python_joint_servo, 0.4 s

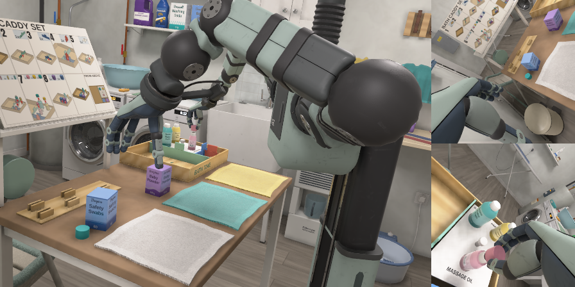R joints 149 42 -59 97 -24 3 -21, 339 -649 144, -1 -1 -100, 79 -61 0, 17, tips 13 23 104, 19 53 106, 4 53 105, -8 36 46. L joints 142 79 65 125 68 -17 -76, 409 275 285, 0 0 -100, -76 64 0, 81, tips 13 10 103, 18 -89 104, 3 -89 105, -11 -90 102. Torso joints 753. Base. Camera 309 889 480, -4 -97 -25, -99 1 12
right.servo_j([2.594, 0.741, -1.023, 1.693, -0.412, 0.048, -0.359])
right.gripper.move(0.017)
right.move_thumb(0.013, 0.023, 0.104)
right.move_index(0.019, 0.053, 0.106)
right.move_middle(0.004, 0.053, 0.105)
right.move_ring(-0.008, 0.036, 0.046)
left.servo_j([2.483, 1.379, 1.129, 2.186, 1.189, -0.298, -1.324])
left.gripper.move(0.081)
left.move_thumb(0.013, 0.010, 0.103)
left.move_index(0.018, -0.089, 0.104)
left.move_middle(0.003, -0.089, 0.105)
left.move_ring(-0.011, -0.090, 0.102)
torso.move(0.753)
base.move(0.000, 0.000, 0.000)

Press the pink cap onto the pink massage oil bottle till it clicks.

right.servo_j([2.589, 0.746, -1.018, 1.694, -0.411, 0.056, -0.361])
right.gripper.move(0.003)
right.move_thumb(0.016, 0.050, 0.093)
right.move_index(0.018, 0.037, 0.099)
right.move_middle(0.004, 0.039, 0.099)
right.move_ring(-0.008, 0.036, 0.047)
